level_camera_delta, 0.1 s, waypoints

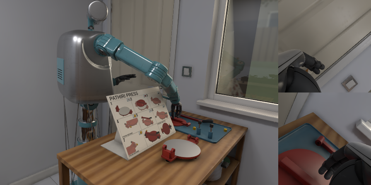R 269 422 1243, -5 100 4, 68 1 74, 28, tips 15 26 125, 21 69 125, 4 69 125. L -52 194 1496, 92 -17 -37, -35 11 -93, 96, tips 15 12 123, 21 -106 124, 4 -106 125. Base. Camera 466, 1 21 98, 100 -4 0

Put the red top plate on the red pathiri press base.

R500516500501499500499t500500500m500499500 L500500500 B500500500
